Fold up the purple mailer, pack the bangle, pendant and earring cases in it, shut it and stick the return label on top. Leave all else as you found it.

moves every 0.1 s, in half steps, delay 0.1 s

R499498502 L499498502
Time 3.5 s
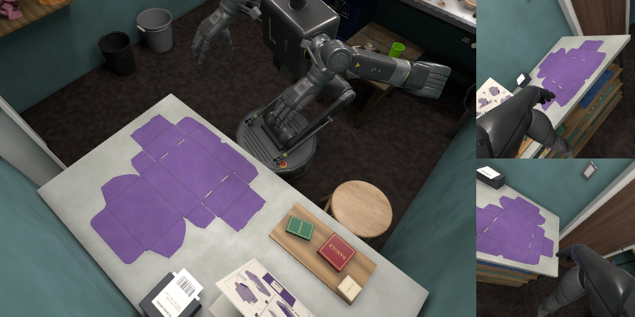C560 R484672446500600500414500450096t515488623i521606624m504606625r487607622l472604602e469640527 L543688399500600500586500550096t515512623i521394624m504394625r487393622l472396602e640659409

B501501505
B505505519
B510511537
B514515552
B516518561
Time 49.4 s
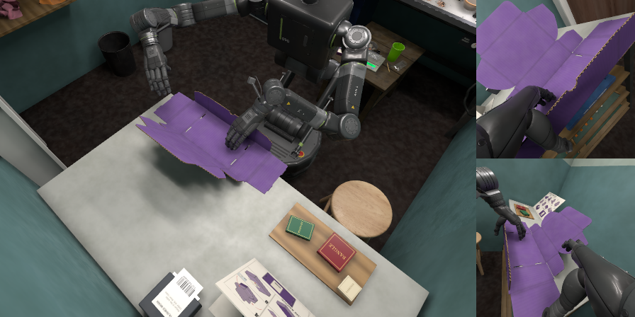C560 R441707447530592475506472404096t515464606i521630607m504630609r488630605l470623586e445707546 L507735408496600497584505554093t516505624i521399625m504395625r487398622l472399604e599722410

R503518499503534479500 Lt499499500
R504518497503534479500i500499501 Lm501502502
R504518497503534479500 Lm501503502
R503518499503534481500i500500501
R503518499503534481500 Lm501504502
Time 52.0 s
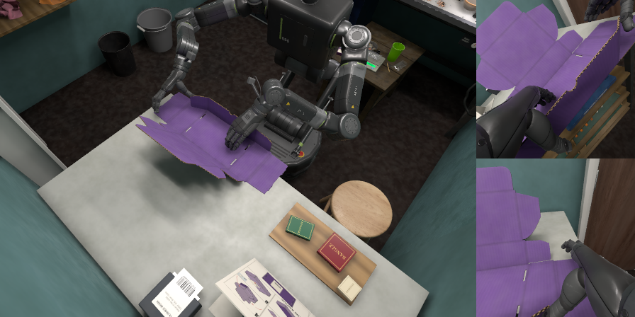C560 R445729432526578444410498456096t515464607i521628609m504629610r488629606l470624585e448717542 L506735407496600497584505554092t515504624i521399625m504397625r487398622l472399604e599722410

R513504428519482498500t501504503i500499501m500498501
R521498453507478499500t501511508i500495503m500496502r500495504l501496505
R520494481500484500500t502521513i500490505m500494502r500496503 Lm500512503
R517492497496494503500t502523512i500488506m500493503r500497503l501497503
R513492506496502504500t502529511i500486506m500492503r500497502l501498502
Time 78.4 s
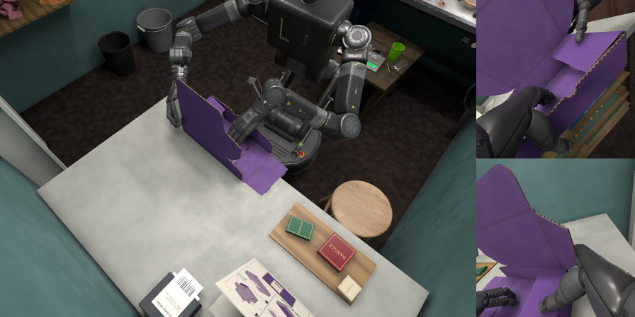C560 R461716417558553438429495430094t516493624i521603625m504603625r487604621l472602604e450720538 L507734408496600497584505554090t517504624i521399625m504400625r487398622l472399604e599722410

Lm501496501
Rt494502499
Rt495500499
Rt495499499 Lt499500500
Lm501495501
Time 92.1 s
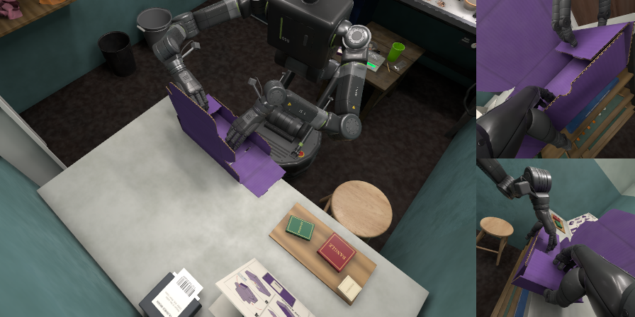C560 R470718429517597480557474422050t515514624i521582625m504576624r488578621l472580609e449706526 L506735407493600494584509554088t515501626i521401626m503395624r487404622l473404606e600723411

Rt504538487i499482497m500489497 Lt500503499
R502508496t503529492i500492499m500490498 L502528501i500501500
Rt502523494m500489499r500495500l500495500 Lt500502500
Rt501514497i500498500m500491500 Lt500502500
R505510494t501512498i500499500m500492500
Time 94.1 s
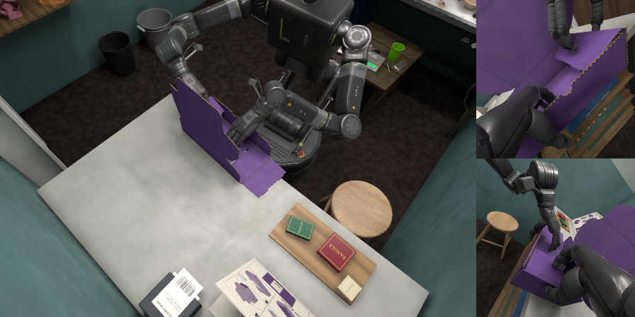C560 R470718428512598482562479425042t515518624i521575625m504574626r488576622l472578609e449705524 L506736407492600494584510554085t516498626i521401625m504396624r487405622l473405606e600724411

R497518501i500501500m500503500l500501500 Lt499504499m500504502
R496522503l500501500 Lt500503499i500503501
R496524503m500503500
R497528501m499502501 Lt500502500m500503502
R498532499
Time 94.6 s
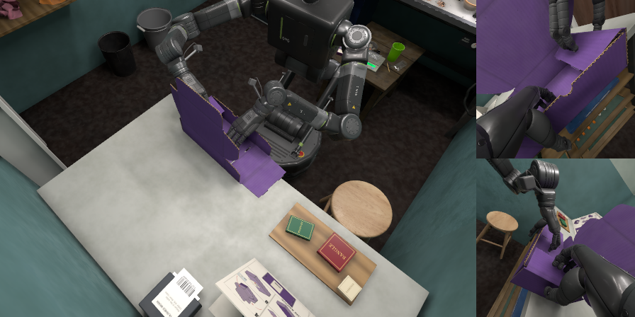C560 R470719428512597481562478425045t515517624i521576625m505578625r487577621l472579609e449705525 L506735407493600494584510554090t515502625i521400625m504395624r487406622l473405606e600723411

R498534499t499500500m499500502 Lt500501500
R499500497502500501500
R499500497506500501500
Rm500499502
hold
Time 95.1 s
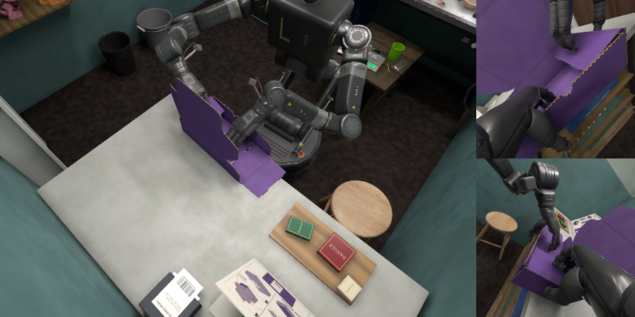C560 R470719429513597481562477425045t515517624i521577625m504578626r487577621l472579609e449706524 L506735407492600494584510554092t515504625i521401625m503395624r487406622l473405606e601724411

Li500502500
Rm500498500
R499504497504500502500m500498499
R498508499
R498512499
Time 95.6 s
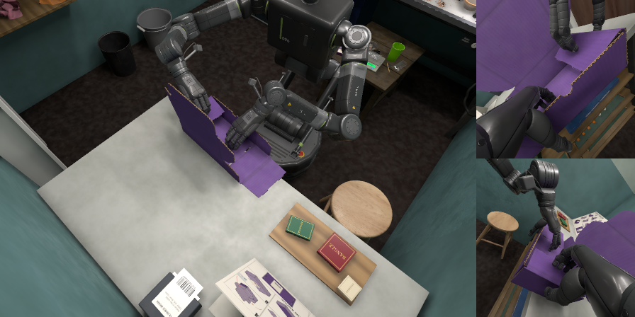C560 R470719428512598483562479425045t515517624i521577625m504577626r487577621l472579609e449705524 L506735407493600494584510554092t515504625i521401625m504395624r487406622l473405606e601724411

R498516499m500498500
R498516499
R497516501
R497516501m501498499
R498516499
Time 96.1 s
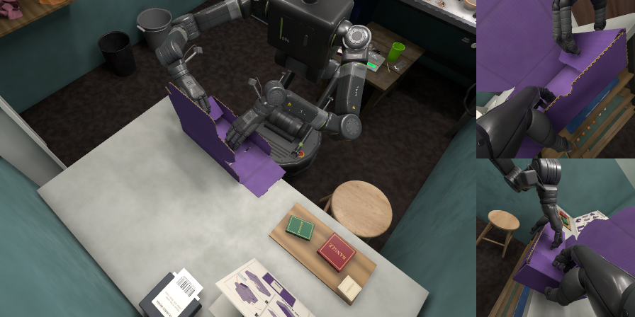C560 R469722429512598483562479425045t515517624i521577625m504577626r487577621l472579609e449707525 L506735407493600494584510554092t515504625i521401625m504395624r487406622l473405606e601724411

R500516500
R500512500m500499500
hold
hold
R502506496509496504500t500502500i500499500m500500501r500498500l500499500
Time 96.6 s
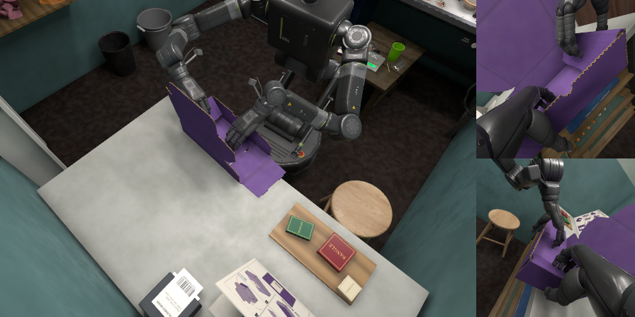C560 R469724429512598483562479425044t515517624i521577625m504577625r487577621l472579609e449708525 L506735407492600494584510554092t515504625i521401625m504395624r487406622l473405606e601724411

R503512495515494510500t501505500i500498500r500494500l500495500
R504526496519492512500t501508499i500496500m500498500r500495500
R504540497517492515500t501507499i500496500r500499500l500495500
R497538496506494519500t500506499i500496500m500497500r500499500l500497500
R493524492491494522500i500496500m500497500l500497500
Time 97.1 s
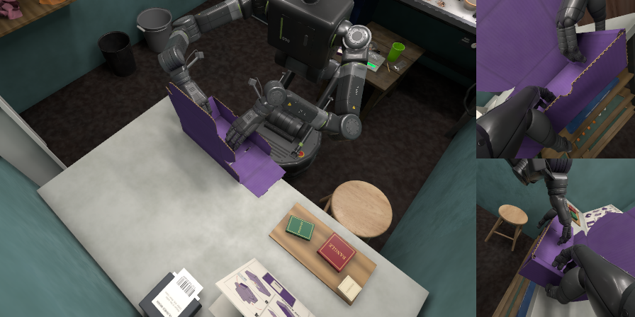C560 R470730429504600495568494427035t516524624i521574625m504575625r487574622l472573609e451706520 L506735407492600494584510554092t515504625i521401625m504395624r487406622l473405606e600724411

R487510489480496528500t500504500m500497500l500497500
R486504488474496530500t500505499i500495499m500497499r500499500e491502527
R484498488472496531500t500507499i499494499m500497500l500498500e489502530
R483496485470494530500t500508499i499493499m500497500r500499500l500498500e492506530
R483498485471494528500t500508498i499493499m500497500r500499500
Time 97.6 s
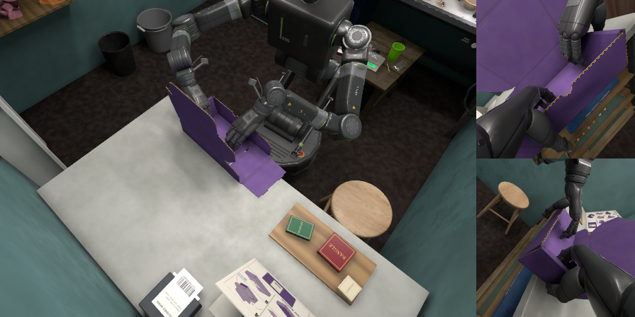C560 R466731426481595476571496430028t516528624i521571625m504571625r487572621l472570609e449707526 L506736407492600494584510554092t515504625i521401625m504395624r487406622l473405606e600724411

R484498483471494528500t499509498i500492499m500496500r500499500l500497500
R487498489478496522500t499511497i500492498m500496499r500498500 L504530502
R492498494483498516500t499511497i500492498l500498500
R493498496491498509500t498512497i500490498m500497499r500498500l500498500
R494498499495500506500t498513496r500498500
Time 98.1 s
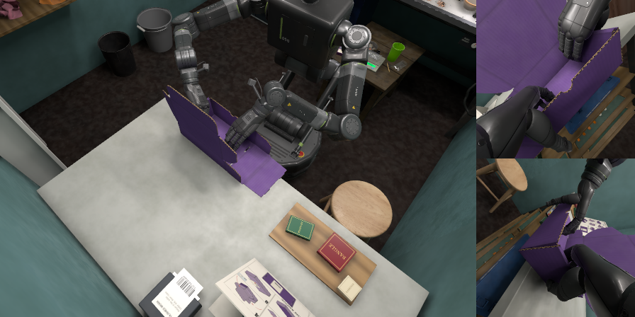C560 R462731423466584457575497433021t517531623i521568625m504567625r487570621l472566609e448710531 L506736407492600494584510554094t515504625i521399624m503393623r487406622l473405606e601723411

R496500500t498514495i499488497m500496499
R496500500498500504500t499515495i499487497m500495499r500498500l500499500 Lt500503500i500500501r500492500l499494498
R495500502498500504500t499516495i499486497r500498500
Lt500501500i500501501
R495500502499500502500t499518494i499485496m500494498r500497499 Lt500495501i500504501m501508502
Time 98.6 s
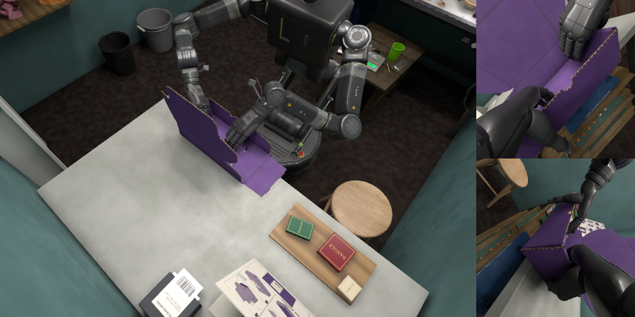C560 R462731422464582455575497434020t517532623i521569626m504567625r488567621l472565609e448710531 L506736407492600494584510554096t515507625i521398625m503392623r487399622l472400605e601724411

Rt499518493i499484495 Lt500489502i500507502m501510502
Lt500486502i500509502m501511502
R496500500500502500500t499520492i500483495m500493497r500499500 Lt500486501i499513502r500508500l501506503
Lt500490500m501511502
Rt500522491i499482494r500499500
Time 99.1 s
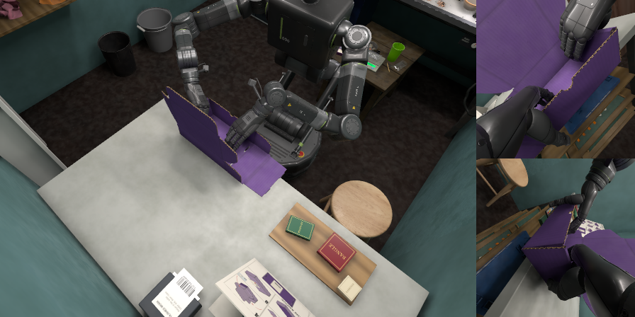C560 R462731423464581454575496434019t517533623i521569625m504567625r488564621l472564609e448710532 L506736407492599494584510554081t515491627i521399625m503393623r487402622l472402606e601724411

Lt500501500i500510501m501509502
Rt500524490i499481494m501492497r500498500 Lt500507500i500508501m501508502
Rt500525489i500480494m501491497l501499500 Lt500509499i500506501m501507502
Rt500525489i500480494r500497500 Lt500509499
Rt500526488m500492497r500497499l500498500 Lt500507499i500505501m501506502
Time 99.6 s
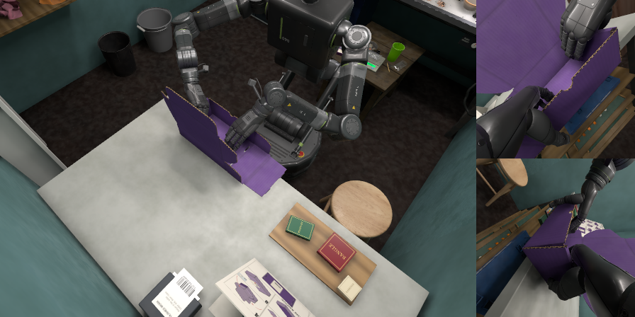C560 R461731423463581454575497434016t517535623i521566625m504565624r487563621l472564609e448710532 L506736407492599494584510554084t515495626i521399625m503393623r487406622l473405607e601724411

Rt500527488i499482494m500492498r500496499
Rt500528487i498483494l500498500 Lt500503499
Rt500528487i498483494m500493498 L504528504507502490500i500504501
Rt501527487i499486495m500493498r501496499l500498500 Lt500502500
Rt502528486i500485495l500498500 L506528505
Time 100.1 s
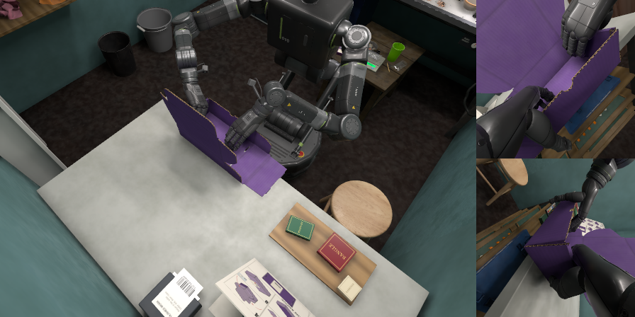C560 R460731423463581455575497434004t516540622i520558623m504560623r487560620l472562609e448710533 L506736407492599494584510554092t515503625i521399624m503393623r487406622l473405607e601724411

Rt502530485i500484494m500492497l500497500
R504500496500498500500t502529485r500496499
R502508492496490503500t501523490i499488496m500494498r500497499 Lt500497500i500506501
R500518491491482505500t500518492i499491497m501496498l501498499 Lt500495501i500507502m501508502
R499526493490484502500t499515495i499494498m501497499
R499534493495492502500t499512495i499495498m500498499r500499500l500499500 L504528504t500499500
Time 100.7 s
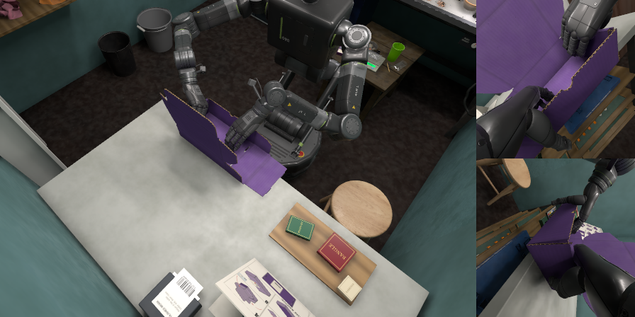C560 R460731422465578447580495440004t516539623i521557624m504558624r488558620l473558609e448712534 L506736407492599493584510554091t515500626i520398625m502392623r487406622l473405607e601724411

R501536494502496505500t499510497i500496499m500499500l499501500 L503530504
R501536494508496511500t501512496i500496499r500501501l499500500 Lt500499500m502509502
R502536492513496515500t502511497l500499500 Lt500502500i500504501r500492500l499494497
R503534490513496518500t502510497m500501500l501499500 Lt500503500i500503501m502508502
Ri500496499 L504532502t500508499i501501501
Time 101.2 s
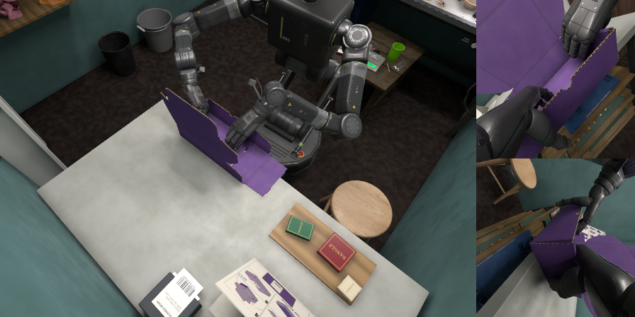C560 R461732422461578451581505442006t514537623i521557624m504558624r488559621l472558609e449710531 L506736407492599493584510554093t515502625i520398625m502391623r487399622l472402606e601724411

Lm502509503
Ri500497499 Lm503511503
Rt502510497 L501530503m503513503
Lm503515503
R498502495500500500500 Li500503501m503516503
Lm503517503
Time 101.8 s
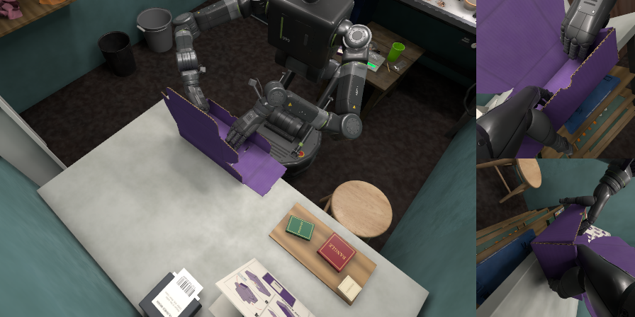C560 R461732422460579453581507442007t515536623i521557624m504559624r488559621l473558609e449710530 L506736407492599493583511554096t515508624i521398625m503391623r487398622l472401605e601724411

R498504495 Lm503518504
Rt500510497m500499500 Lm503519503
Ri499496499 Lm503520503
R502510496497498496500
R501518498489498490500 Lm504521503
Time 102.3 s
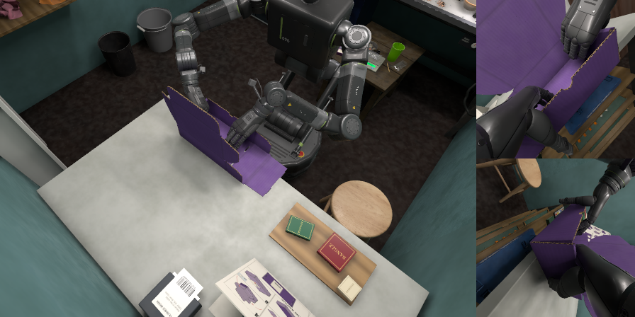C560 R460732422459578452581507442006t516537623i521558625m504558624r488559621l473558609e449710530 L506736406491599493583511554096t515508624i521399626m503393624r487398622l472401605e601724411

R503526499486496488500 Lm504522503l500498499
R503530499 Lm503523502
R501532498499496502500t501512496 Lm503524502
R502532496508496511500 Li500499500m503524502
R504530497509494513500 Lt499500500m503525501
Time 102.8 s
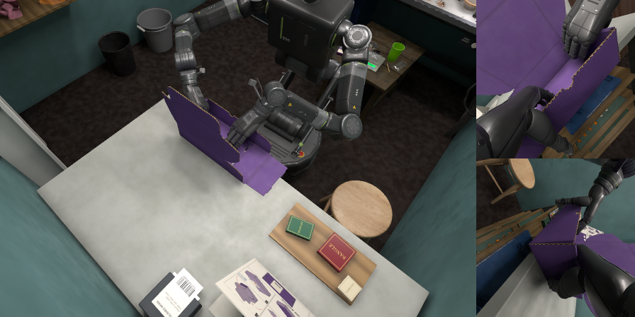C560 R461733422462578450581502441006t515535624i520556624m504558624r488559621l473558609e449711531 L506736406491599493583511554096t515508624i522400626m504394625r487398622l472399604e601724411

Lm503526501
Li499498499m503526501
Lm503526501
L505532507m502526501
R502528496500498504500t502514495i500496498m500499500 L505526507i500495498r500499500l500499499
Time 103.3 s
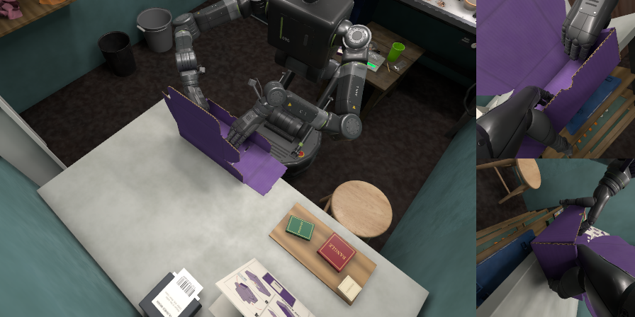C560 R461733422461578451582506443006t515536623i520556624m504558624r488559621l473558609e449710530 L506735406491599493583511554094t515508624i521401626m505397625r487398622l472399604e601724411

R504526496505498512500t504527488i500489495m500496498r500498499l500499500 L505490507t500501500i500494498m502524502
R507522495512500517500t506539478i499482491m500492496r500496499 L504446504t500502499i500492497m502522502r500498500l500498499
R507516495514500521500l500498500 L504404500508500493500i500494498m500513501
R506510496514500521500 L508382493507498499500t500497501i500498499m499493500r500502500l500499500
R505508498512500517500i504481492r500498500 L522406478513494504500t500501500i500497499m499479500r500497500l500497498
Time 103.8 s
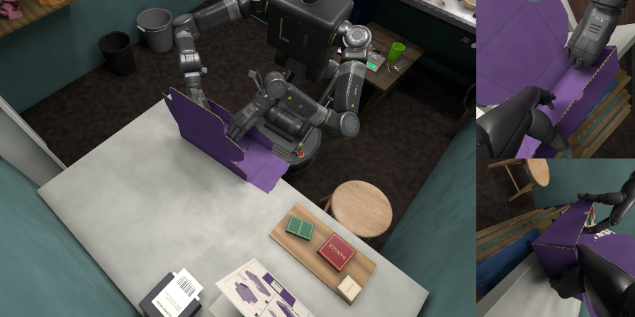C560 R461733421452577458580519444003t513538622i516557624m504556623r488555620l473556609e449707526 L507720407495600497584505555087t515509624i521398625m506417627r487397622l472398604e595715408

R505506498508500511500 L536438460520488510500t500496501i500501500m498484499r500504500l500502501
Ri502480491r500498500l500501500 L546466447525482512500t500503499i500496499m498486498r500498500l500498499
L548482443524480514500
Rt503537479m501495498r500498499 L548490443526482515500t500509497i500490496m500490497r500491498l500494496
R504510502504502502500 L547492441525480517500t500506498i500494498m500498500r500499500l500499500
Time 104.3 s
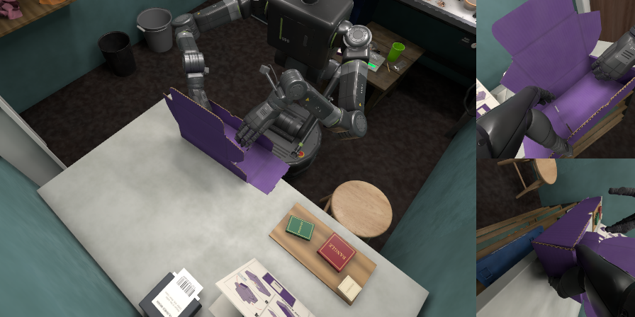C560 R461733421449576460580524445003t515539623i517557624m504556623r488553620l473557609e450706524 L516711396484598515575503566096t515512623i521396625m504395625r487393621l472396602e604714406

Rl500499500 L546500443525478517500t500504498i500494497m500495498r500496498l500496497
L547508445524478519500i500497498m500498499r500499499l499497498e555520505
L543522450523476520500t500506497i500493496m500492496r500492496l500493495
L539534452522474524500t500503499i501496498m500499500r500498499l500498499
L534546459521472526500t500505497i501488494m500495497r500494497l500495496
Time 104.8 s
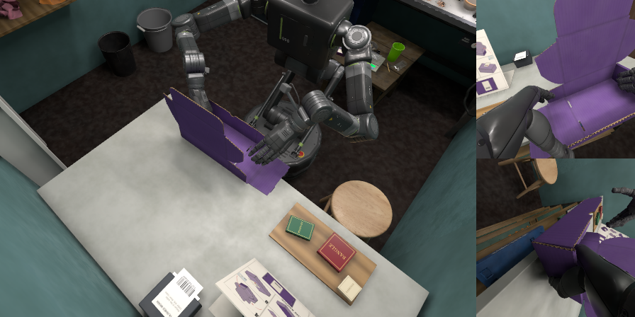C560 R462733421449576461579525444003t515539623i517558624m504556623r488553620l473556609e450706524 L526714383463588529561499579096t515519620i521392623m504387622r487387618l472390598e617720408

L532550462519472525500t500502499i501494497m500501500r500501500l500501500
Rt504536479i503479491m500494497l499501500 L525554468515470523500t500503497i500491494m500495496r500495497l500496496
L516558477512470521500t501508495i500489491m500490493r500492494l500493494
L491562500504466515500t499513491i500486489m500485489r501490492l498487488
L468562520496464509500t499510492i500488490r501492493
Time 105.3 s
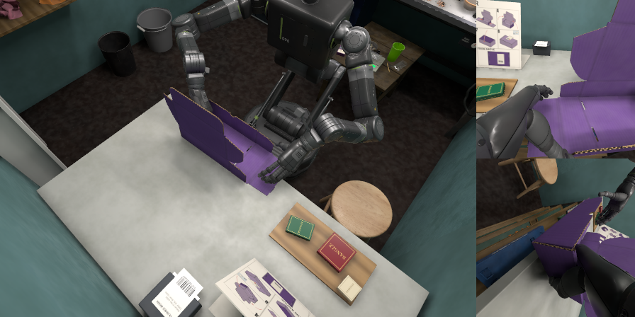C560 R462733421449576461579525444003t514539623i516558624m504556623r488553620l472557609e450706524 L530727376440576526539499592096t515528614i521379614m504377614r487379612l472385594e628733417

L465542525494474504500t500505495r500492494
Lt501502497
Ll499496496
Lt501501498
Ll499496495
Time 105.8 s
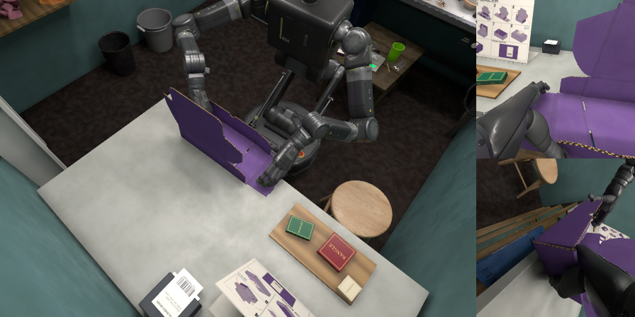C560 R462733421448576461579525444003t514539623i516558624m504556623r488553620l472557609e450706524 L525732378437576517528502596096t515535607i521372608m504371610r487371606l470378588e626738420

L489494490498498499500
L466482465496492498500
L439474452496490498500i500501500m500501500r500504503l500501501
L416476463t500496503i500503502m500502501r500506505l501503503
L419484484497506501500t500494505i500504502m500503501
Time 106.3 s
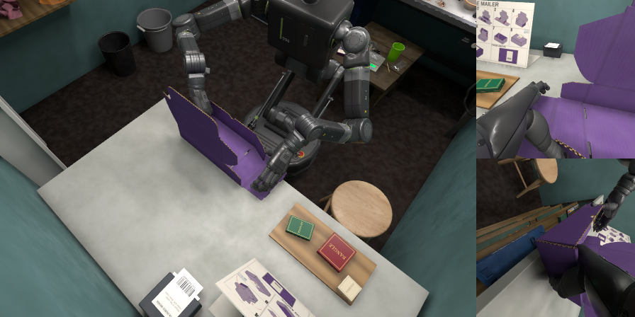C560 R461733421448576461579525444003t514539623i516558624m504556623r488552619l472557609e450706524 L516729371437576513524504597096t514535607i521373609m504372610r487374609l471381590e613735417

Rt503536480i504478490m501494498l500499500 L437490505498518504500t501496504i500502502m500501501r500501501l500499499
L462492514500524504500t502496503i500501501m500501501r500501501l500498498
L480494517501520503500t502495504i500502502m500502502r500502501l500499499
L492494516t502494504i500504502m500503502r500503502l500501501
L497496514502502501500t502494504i500504502
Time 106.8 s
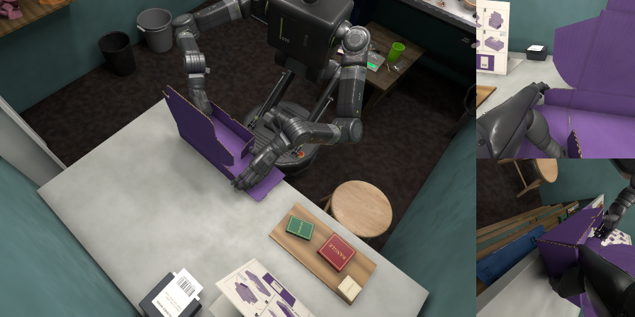C560 R461733421448576462578525443003t514538623i516558624m504555623r488552619l472556609e450706523 L506727373438575522538504592096t513529612i521377612m504376612r488378612l472383592e607733415

L502496514502498501500t502494504i500504502m500503501r500502501l500501501
L505496512502494501500t502494503i500503502m500502501r500501501
L508496511501492498500t503494503i500503502m500502501r500501501
L508498511501490498500t503494503i500503502m500502501r500501501
L510498512501490498500t502495503i500503502m500502501
